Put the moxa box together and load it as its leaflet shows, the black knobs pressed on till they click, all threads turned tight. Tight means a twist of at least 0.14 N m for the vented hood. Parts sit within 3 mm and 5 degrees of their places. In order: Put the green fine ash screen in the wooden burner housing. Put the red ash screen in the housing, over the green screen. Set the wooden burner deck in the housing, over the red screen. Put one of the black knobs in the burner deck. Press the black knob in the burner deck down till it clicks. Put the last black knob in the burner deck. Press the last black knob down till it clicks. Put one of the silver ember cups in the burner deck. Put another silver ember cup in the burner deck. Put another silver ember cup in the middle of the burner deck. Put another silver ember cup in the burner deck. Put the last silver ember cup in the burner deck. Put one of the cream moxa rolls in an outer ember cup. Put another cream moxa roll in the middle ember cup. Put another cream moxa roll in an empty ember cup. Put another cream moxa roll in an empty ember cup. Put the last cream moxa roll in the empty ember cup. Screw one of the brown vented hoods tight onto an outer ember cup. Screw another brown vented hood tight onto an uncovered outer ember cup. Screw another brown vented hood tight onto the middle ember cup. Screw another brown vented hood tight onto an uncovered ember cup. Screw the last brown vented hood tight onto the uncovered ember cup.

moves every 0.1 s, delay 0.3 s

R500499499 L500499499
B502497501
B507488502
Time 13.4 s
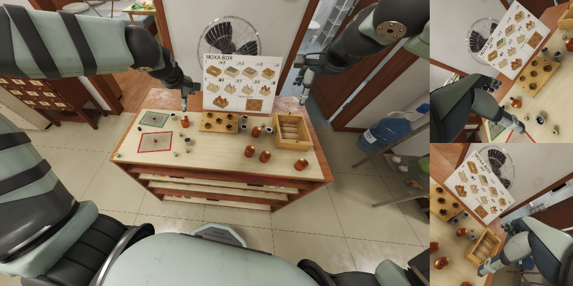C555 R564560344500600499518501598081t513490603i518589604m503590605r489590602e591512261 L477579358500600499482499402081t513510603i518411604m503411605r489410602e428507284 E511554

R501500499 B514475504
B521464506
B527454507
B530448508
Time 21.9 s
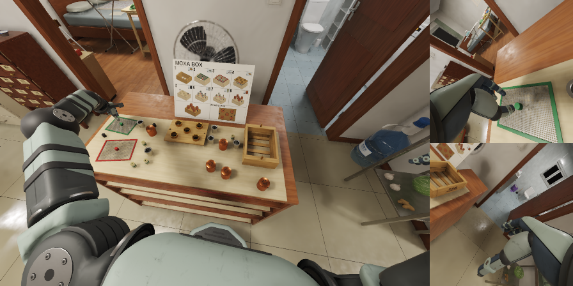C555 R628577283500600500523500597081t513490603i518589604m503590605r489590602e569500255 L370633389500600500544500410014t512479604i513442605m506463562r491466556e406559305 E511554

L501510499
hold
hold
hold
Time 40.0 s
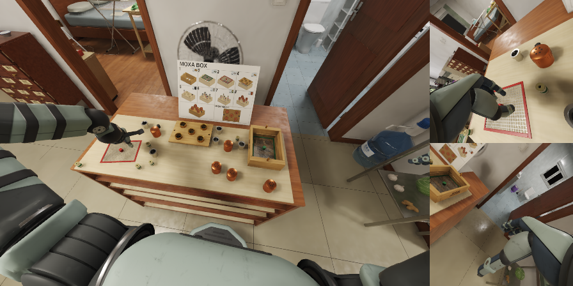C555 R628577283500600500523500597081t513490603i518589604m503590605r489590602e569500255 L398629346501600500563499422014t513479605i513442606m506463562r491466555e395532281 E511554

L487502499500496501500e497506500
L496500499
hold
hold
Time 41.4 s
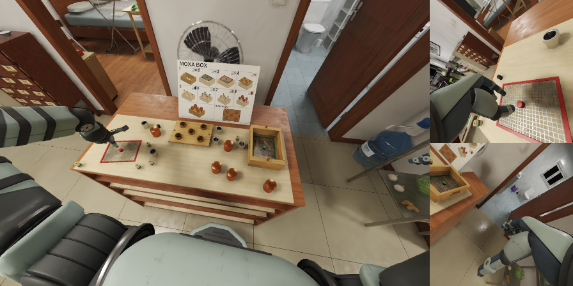C555 R628577283500600500523500597081t513490603i518589604m503590605r489590602e569500255 L386630346500600500572500431014t513479605i513442606m506463562r491466555e393534280 E511554

L501522498
L501520499
L500514499
L500507499
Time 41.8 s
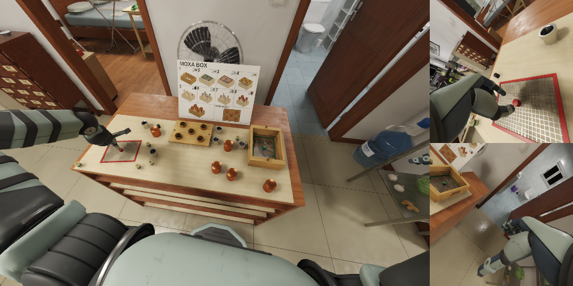C555 R628577283500600500523500597081t513490603i518589604m503590605r489590602e569500255 L386636346500600499572500431014t513479605i513442606m506463562r491466555e393538283 E511554

hold
hold
hold
Lt500496500i500505500
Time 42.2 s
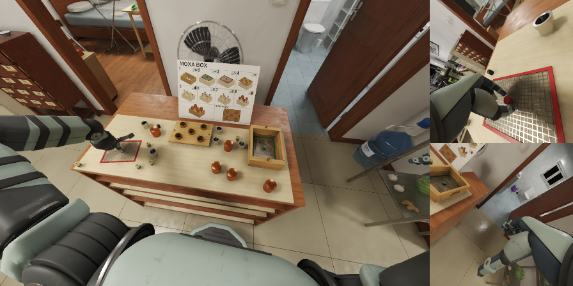C555 R628577283500600500523500597081t513490603i518589604m503590605r489590602e569500255 L386642346500600500572500431014t513479605i513442606m506463562r491466555e393541285 E511554

Lt500495500i500507500
Lt500495500i500507500
Lt500495500i501507500
Lt500496500
Lt500498499i501505498
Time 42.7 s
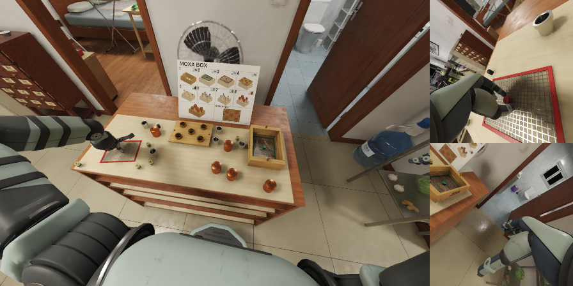C555 R628577283500600500523500597081t513490603i518589604m503590605r489590602e569500255 L386642346500600500572500431008t513476605i513447606m506463562r491466555e393541285 E511554

L501493498t500497499i500505498m500500498r500500499
L501481498t500497499r500500498
L508471499500502500500m500500498
L521466499500506500500m500500498e504480490
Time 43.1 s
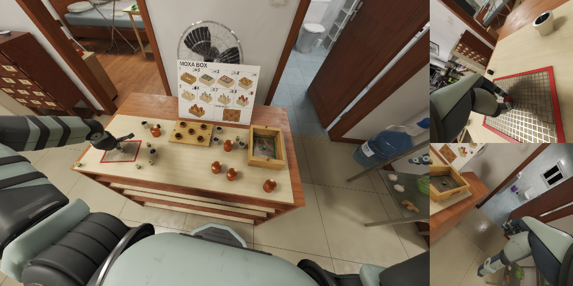C555 R628577283500600500523500597081t513490603i518589604m503590605r489590602e569500255 L386641346500600500572500431006t513475605i513450606m506463562r491466555e393540284 E511554

L536469499500510500500
L548479500500513500500
L555488500500516500500
L557493500500517500500
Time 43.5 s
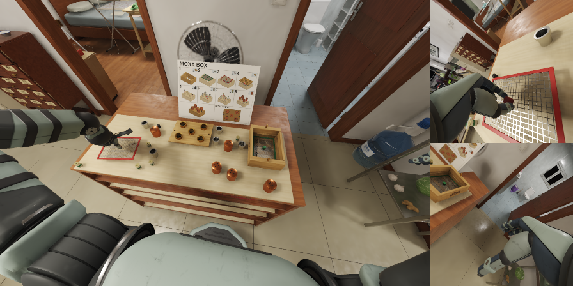C555 R628577283500600500523500597081t513490603i518589604m503590605r489590602e569500255 L391630346500600500568500427006t512475605i513450606m506463560r491466553e394533280 E511554

L557495500500516500500
L557496500500516500500e521493518
L557496500500517499500e522494517
L557496499500517499500e525493517
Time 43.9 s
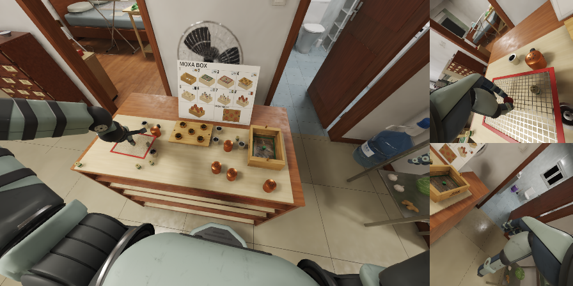C555 R628577283500600500523500597081t513490603i518589604m503590605r489590602e569500255 L414626346499600500550500414006t512475605i513450606m506463559r491466553e402527286 E511554

L557495500500516500500e529492518
L556496500500516500500e531493518
L557496500500516499500e532494516
L557496499500517499500e532495515
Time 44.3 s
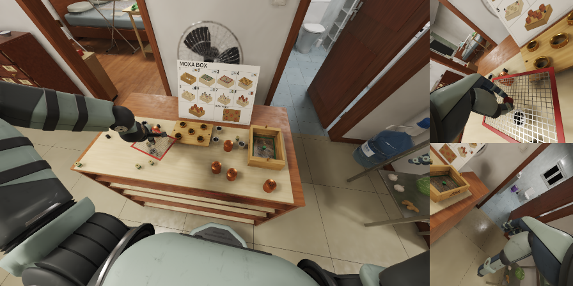C555 R628577283500600500523500597081t513490603i518589604m503590605r489590602e569500255 L438624346500600500528500404006t512475605i513450606m506463559r491466553e413524293 E511554

L556496499500517500500e532497514
L556495500500516500500
L556495500500516499500
L556496500500517499500
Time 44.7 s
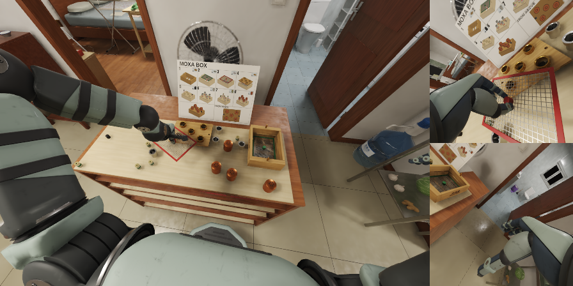C555 R628577283500600500523500597081t513490603i518589604m503590605r489590602e568500255 L464623346499600500502500400006t512475605i513450606m506463559r491466553e426521299 E511554

L556496500501517500500
L556496500501516500500
L556495500500516499500
L556495499500517499500
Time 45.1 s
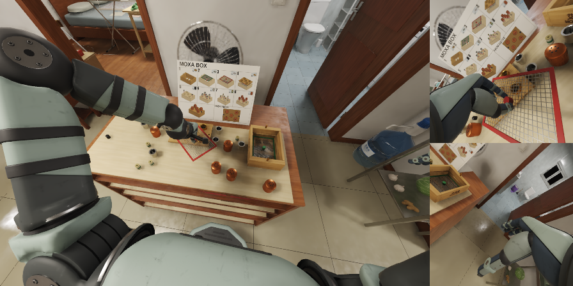C555 R628578283500600500523500597081t513490603i518589604m503590605r489590602e568500255 L485622347500600500481499402006t512475605i513450606m506463559r491466553e440521303 E511554

L555496499500517500500
L556496500500516500500
L556496500500516499500e530513505
L556495500500516499500e529514504
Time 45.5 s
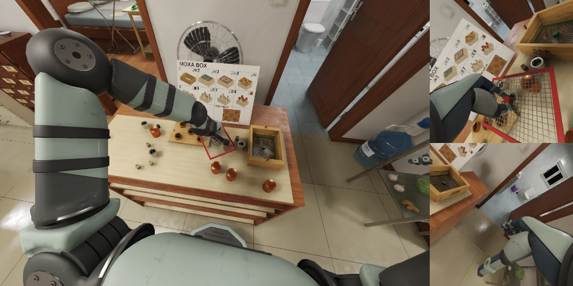C555 R628578283500600500523500597081t513490603i518589604m503590605r489590602e568500255 L508620347500600500458500409006t512475605i513450606m506463559r491466553e454523305 E511554

L555496500500517500500e531515503
L555496500501517500500
L555498500501516499500
L555498499500516499500
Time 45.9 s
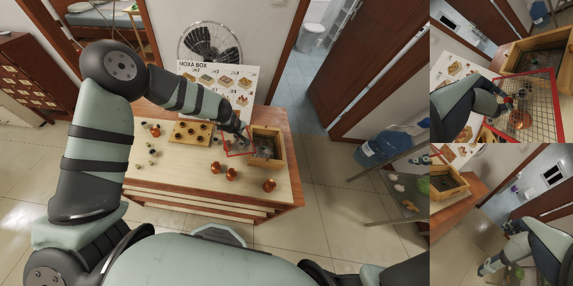C555 R628577283500600500523500597081t513490603i518589604m503590605r489590602e568500255 L532619347500600499438499421006t512475605i513450606m506463559r491466553e467528306 E511554

L546501499500514499500
L531505499501509500500
L515506500501505500500
hold
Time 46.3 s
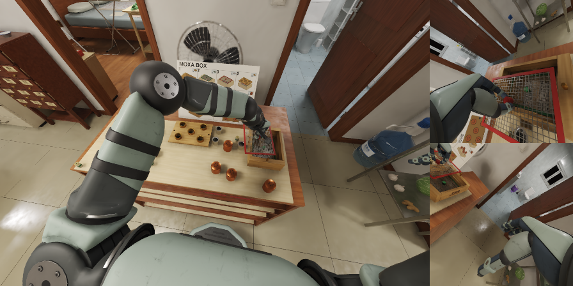C555 R628578283500600500523500597081t513490603i518589604m503590605r489590602e568500255 L556618347500600499421499438006t512475605i513450606m506463559r491466553e481536306 E511554

L499499500
hold
L499499499500500499500
hold
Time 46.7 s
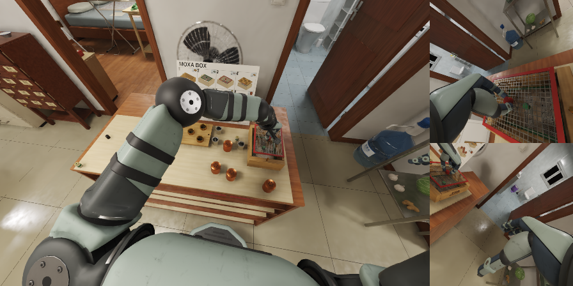C555 R627578283500600500523500597081t513490603i518589604m503590605r489590602e567500255 L562620348499600500417500444006t512475605i513450606m506463559r491466553e484539305 E511554

hold
L499505499500499501500
L499511500499498501500
L500514500499498502500
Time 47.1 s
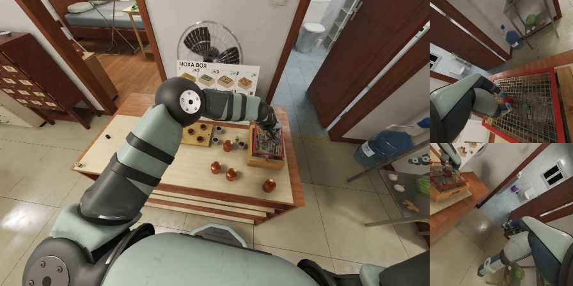C555 R628578283500600500523500597081t513490603i518589604m503590605r489590602e568500255 L562620348500600500417500444006t512475605i513450606m506463559r491466553e484539305 E511554

L499512500499498502500
L499507499
hold
hold
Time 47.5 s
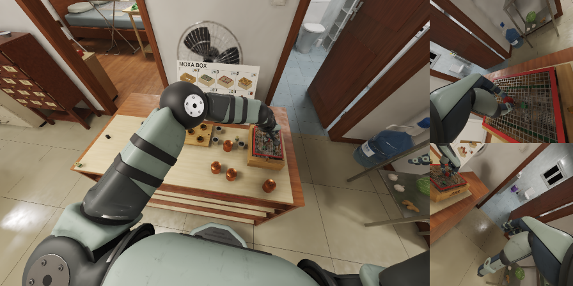C555 R628578283500600500523500597081t513490603i518589604m503590605r489590602e568500255 L562626348498600499419497442006t512475605i513450606m506463559r491466553e487543305 E511554

hold
hold
hold
L497499500
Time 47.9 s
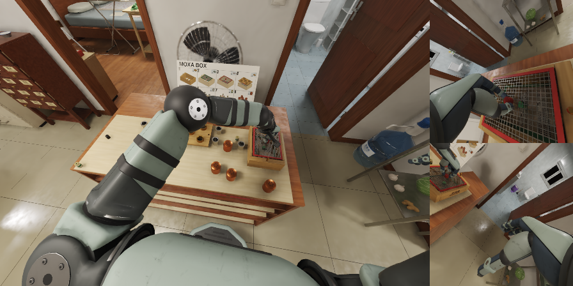C555 R628578283500600500523500597081t513490603i518589604m503590605r489590602e568500255 L562626348497600498419497441006t512475605i513450606m506463559r491466553e487543305 E511554

hold
hold
hold
L499500499499500500500
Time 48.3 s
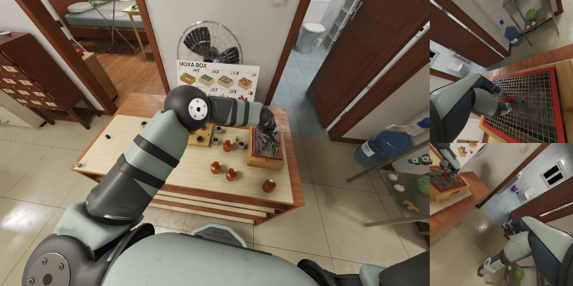C555 R628578283500600500523500597081t513490603i518589604m503590605r489590602e568500255 L562626348497600498419497441006t512475605i513450606m506463559r491466553e486543306 E511554

L499501499
L499504499499500500500
L499506499
L499505499
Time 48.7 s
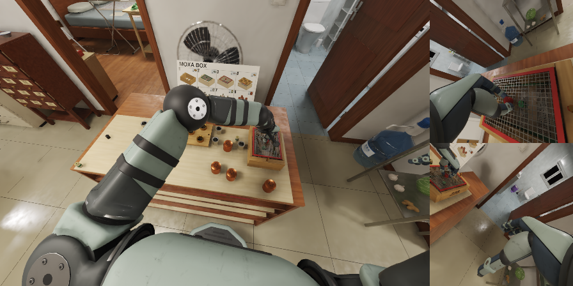C555 R628578283500600500523500597081t513490603i518589604m503590605r489590602e568500255 L562627348497600498419496441006t512475605i513450606m506463559r491466553e487544306 E511554

hold
hold
hold
L499505499
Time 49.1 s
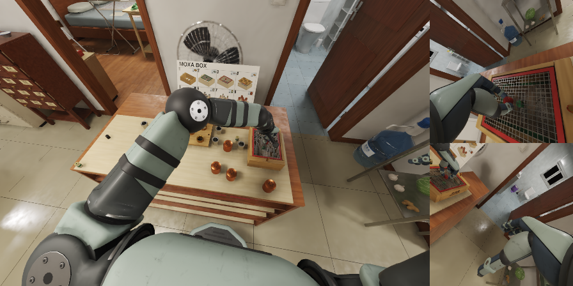C555 R628578283500600500523500597081t513490603i518589604m503590605r489590602e568500255 L562629348497600497419496441006t512475605i513450606m506463559r491466553e487545306 E511554

L499512499
L499516499
L499514500
L499508499
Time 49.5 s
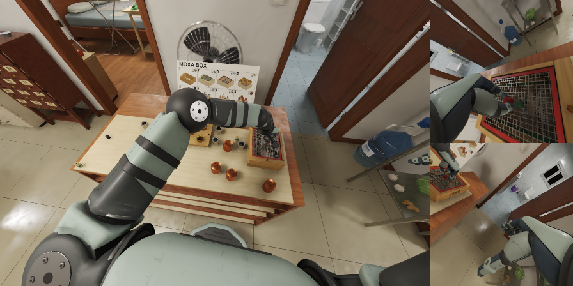C555 R628578283500600500523500597081t513490603i518589604m503590605r489590602e568500255 L562630348497600497419496441006t512475605i513450606m506463559r491466553e488547306 E511554

hold
hold
hold
L498500499
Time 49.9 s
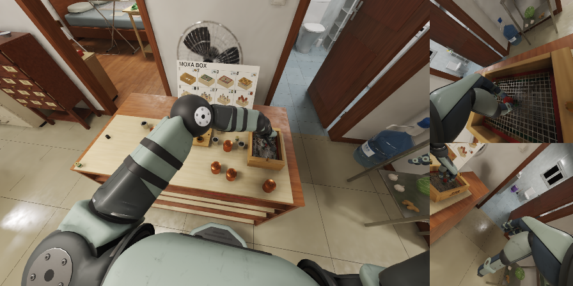C555 R628578283500600500523500597081t513490603i518589604m503590605r489590602e568500255 L562635348497600497419496441006t512475605i513450606m506463559r491466553e488549307 E511554

hold
Lt500498500i500501500
L499499499t500501500i500501500
Li500499500
Lt500501500
L498498499t500501500i500499500
Lt500501500i500498500
L498492500t500505500i499495500
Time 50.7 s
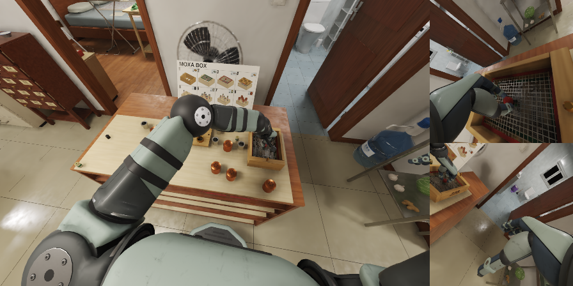C555 R628578283500600500523500597081t513490603i518589604m503590605r489590602e568500255 L562635348497600497419496441008t512476605i513449606m506463559r491466553e488549307 E511554

L498482500t500507500i499491500m500500502r500500501
L487476502501496499500t501509499i500489499r500500502
L470476506503490498500t500510499i500489499
L455483510503486497500t500509500i500490500m499500501e466477508
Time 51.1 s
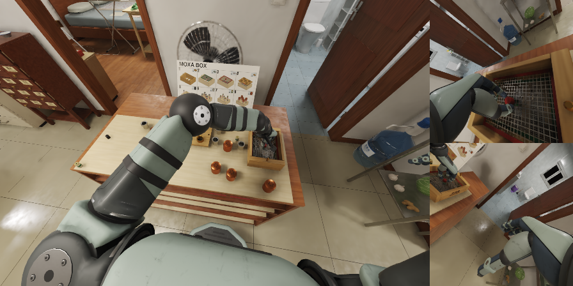C555 R628578283500600500523500597081t513490603i518589604m503590605r489590602e568500255 L561632348497600497419496441014t512480605i512444606m506463560r491466553e487547306 E511554

L448491513501484498500t500505500i500494500
L446498514500483499500t500501500m500500501
L446500514500482500500
L447502513500482501500
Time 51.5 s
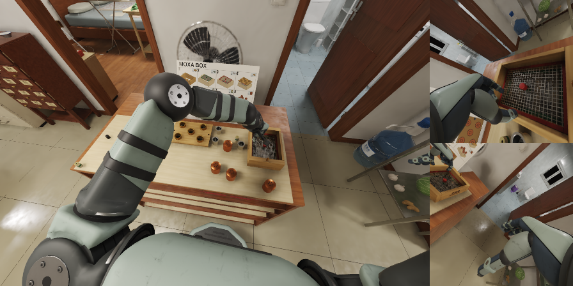C555 R627577283500600500523500597081t513490603i518589604m503590605r489590602e568500255 L546625352500600500431500428031t512491604i512432605m505463561r491466555e475537309 E511554

L446502513500482501500
L446502513500483500500
L445502514500483500500
L446503513499483500500e473501504
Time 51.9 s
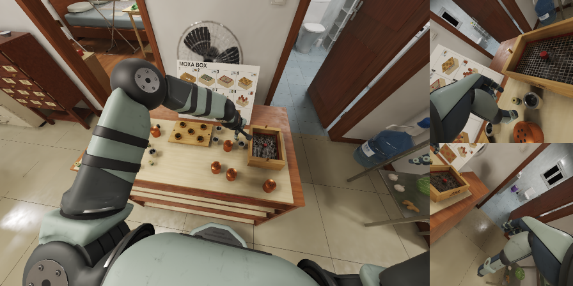C555 R628577283500600500523500597081t513490603i518589604m503590605r489590602e568500255 L524626358500600500452500412030t512490604i513431605m505463562r491466555e463533310 E511554

L446503513500482500500e473502503
L446504513500482500500
L447503514500483500500
L447503513500483500500
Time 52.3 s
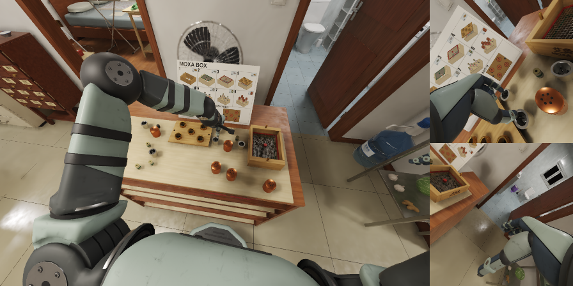C555 R628577283500600500523500597081t513490603i518589604m503590605r489590602e568500255 L502627364500600500475500403030t512490604i513431605m505463562r491466555e451532311 E511554

L447503513500483500500
L454503511500485500500
L466503508500489501500
L480503504500493501500
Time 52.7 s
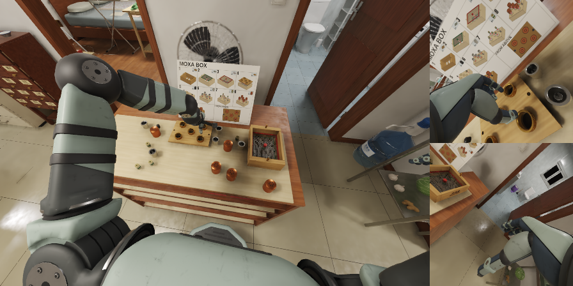C555 R628577283500600500523500597081t513490603i518589604m503590605r489590602e568500255 L477629371501600500503500400030t512490604i513431605m505463562r491466555e442532311 E511554

L492501501
L498499500
hold
hold
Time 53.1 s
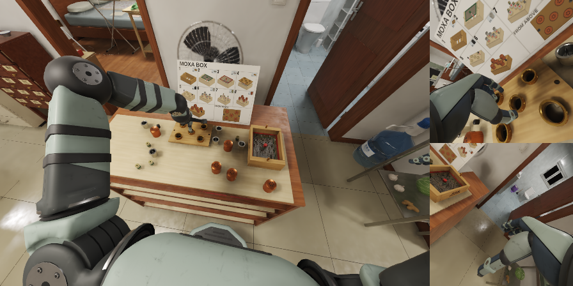C555 R628577283500600500523500597081t513490603i518589604m503590605r489590602e568500255 L470630373500600500511500401030t512490604i513431605m505463562r491466555e439533311 E511554

hold
L500500499
hold
L501500499
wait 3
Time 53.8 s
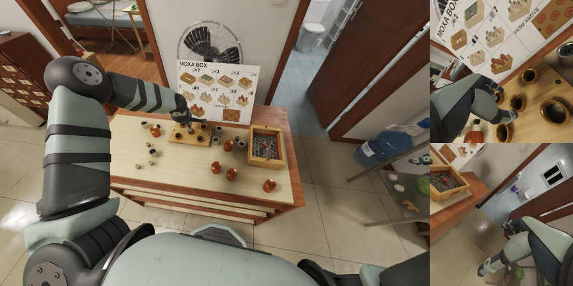C555 R628577283500600500523500597081t513490603i518589604m503590605r489590602e568500255 L470630373500600500511500401030t512490604i513431605m505463562r491466555e439533311 E511554

L498510499
L497520499
L498523499
L499519499
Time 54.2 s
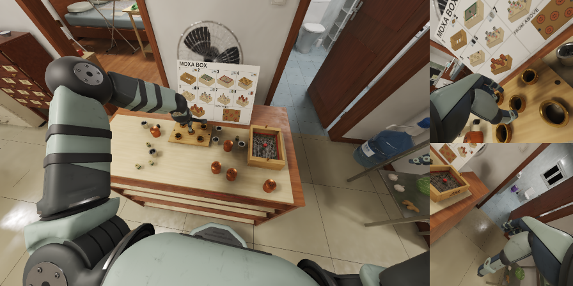C555 R628577283500600500523500597081t513490603i518589604m503590605r489590602e568500255 L471631373500600500511500401030t512490604i513431605m505463562r491466555e439534312 E511554

L499511499
hold
hold
L500499499
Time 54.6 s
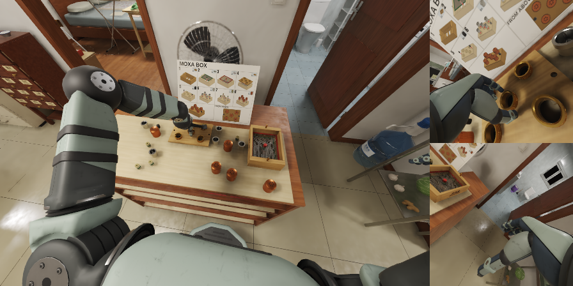C555 R628577283500600500523500597081t513490603i518589604m503590605r489590602e568500255 L470639373500600499511500401030t512490604i513431605m505463562r491466555e440539314 E511554

Lt500497500i500502500
Lt500494500i500505500
Li500505500
Lt500496500i500505500
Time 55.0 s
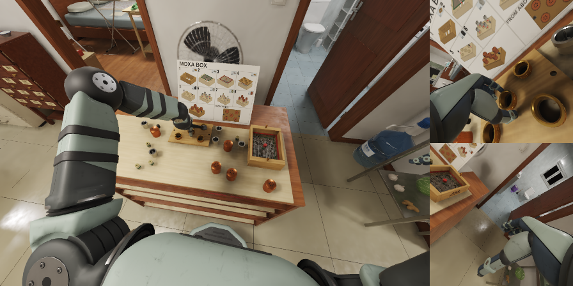C555 R628577283500600500523500597081t513490603i518589604m503590605r489590602e568500255 L470639373500600500511500401030t512490604i513431605m505463562r491466555e440539314 E511554

Lt500496500i500505500
Lt500499500i500505500
Lt500498500i500503500
Lt501493499i501507499m500500498r500500498
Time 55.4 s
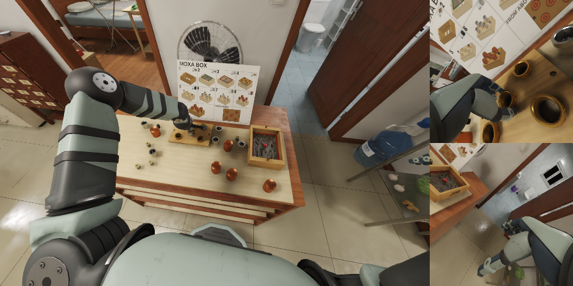C555 R628577283500600500523500597081t513490603i518589604m503590605r489590602e568500255 L470639373500600500511500401022t512485605i512438606m505463562r491466555e440539314 E511554

L499497499t501492499i501508499m500500497
L499488499t501490498i501510498r500500498
L499476499m500500497r500500498
L500466499r500500498e493482491
L500461498m500500497r500500498e492481489
L499459499
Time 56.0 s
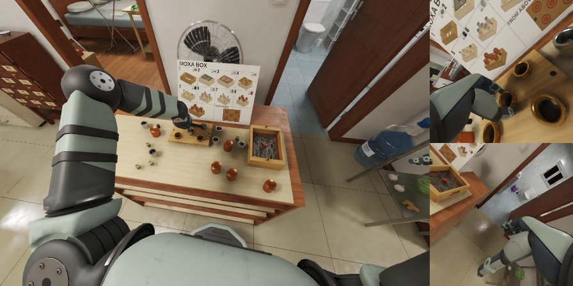C555 R628577282500600500523500597081t513490603i518589604m503590605r489590602e568500254 L470635373500600500511500401020t513484604i513439605m506463559r491466552e439536312 E511554

L500459499t500491499m500500497r500500498
L503460498500502500500
L509463496500504500500m500500498r500499498
L520476493500510500500
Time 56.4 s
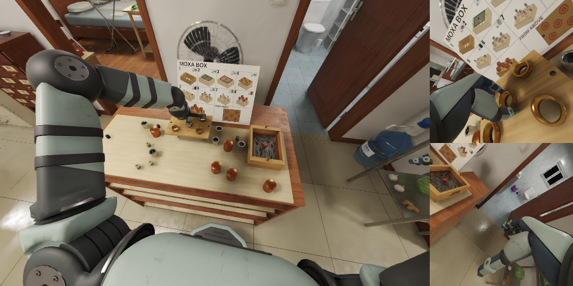C555 R628577282500600500523500597081t513490603i518589604m503590605r489590602e568500255 L470619373500600500511500401020t513484604i512439605m506463556r491466550e436527307 E511554

L531490490500516500500
L537497489500519500500t500490498m500499499r500499499
L538499489500519500500
L538499489500519500500
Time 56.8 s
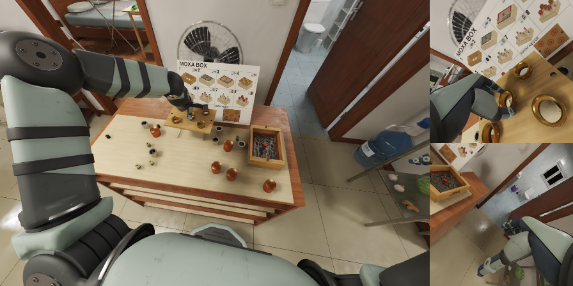C555 R628577283500600500523500597081t513490603i518589604m503590605r489590602e568500255 L480609370500600500494500400021t513484605i512439605m506463554r491465548e437522303 E511554

L537499488500519500500
L538498489500519500500
L537499489500518500500
L537501489500519499500
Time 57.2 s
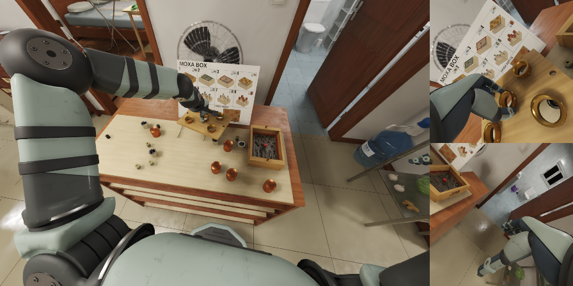C555 R628577283500600500523500597081t513490603i518589604m503590605r489590602e568500255 L494609366500600500470500405021t512484604i512439605m506462553r491464548e442522304 E511554

L537502489500519499500e512509507
L537503488500519500500e514510508
L537504488501518500500e517510507
L537504489500519499500e520510506
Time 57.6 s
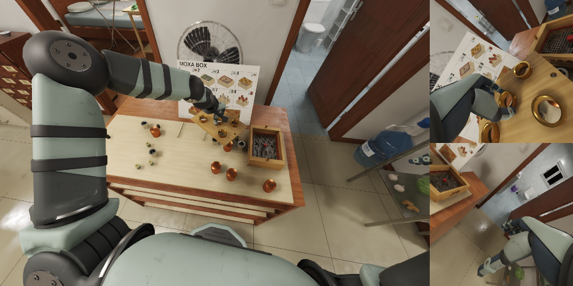C555 R628577283500600500523500597081t513490603i518589604m503590605r489590602e568500255 L510610362500600500445500416021t512484604i512439605m506462553r491464548e447523306 E511554

L536505489500519499500e521511506
L537504489500519500500e522512506
L537504488500519500500
L537504488500519500500
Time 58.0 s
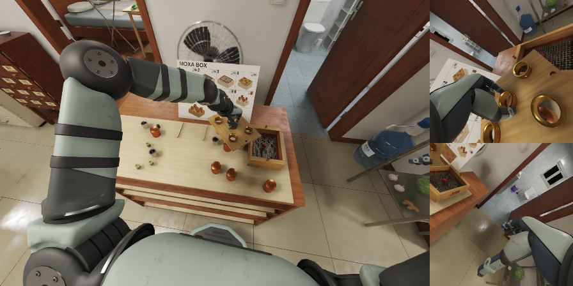C555 R628577283500600500523500597081t513490603i518589604m503590605r489590602e568500255 L526612358500600500425500434021t512484604i512439605m506462553r491464548e455527308 E511554

L536504489500518499500
L537504489500519499500
L536504489501519500500
L536505488501519500500
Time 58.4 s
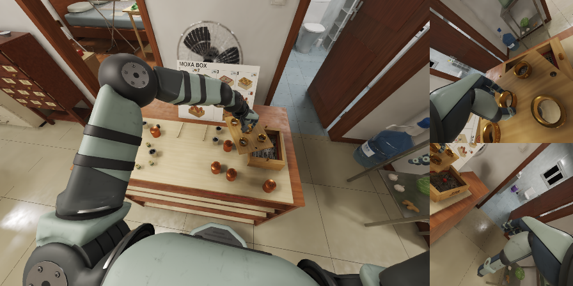C555 R628578282500600500523500597081t513490603i518589604m503590605r489590602e568500255 L542615353500600500410500457021t512484604i512439605m506462553r491464548e465533310 E511554

L534505489500517500500
L525506491500513499500
L515506494500508499500
L506504497
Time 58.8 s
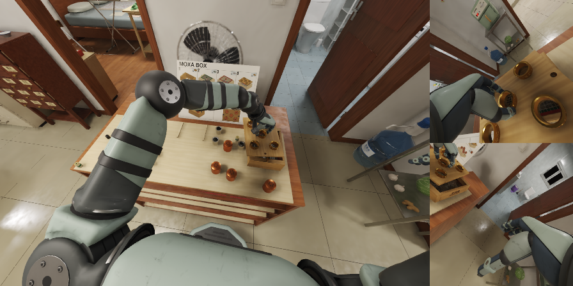C555 R628578282500600500523500597081t513490603i518589604m503590605r489590602e568500255 L557617349499600500401499483021t512484604i512439605m506462553r491464548e477541309 E511554

L501501499500501500500
hold
hold
hold
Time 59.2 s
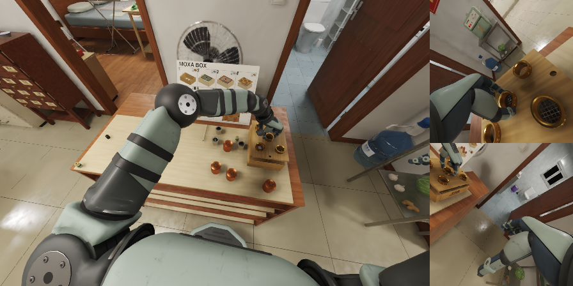C555 R627578282500600500523500597081t513490603i518589604m503590605r489590602e568500255 L562620348500600500400500490021t512484604i512439605m506462553r491464548e481545309 E511554

hold
L498498498
hold
L498497499
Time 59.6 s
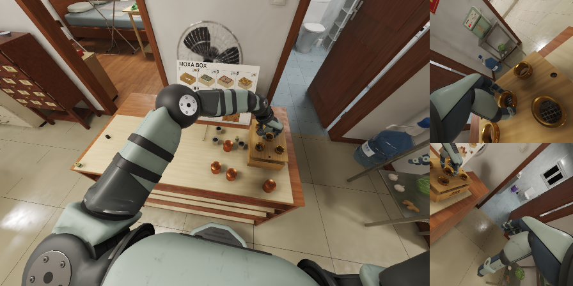C555 R628578282500600500523500597081t513490603i518589604m503590605r489590602e568500255 L562620348500600500400500490021t512484604i512439605m506462553r491464548e481545309 E511554

hold
hold
hold
L499501499499500499500
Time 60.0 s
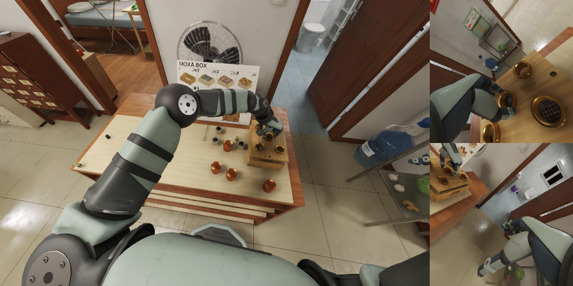C555 R628578282500600500523500597081t513490603i518589604m503590605r489590602e568500255 L561620348500600500400500490021t512484604i512439605m506462553r491464548e481545309 E511554

L499502499
hold
hold
L499499499
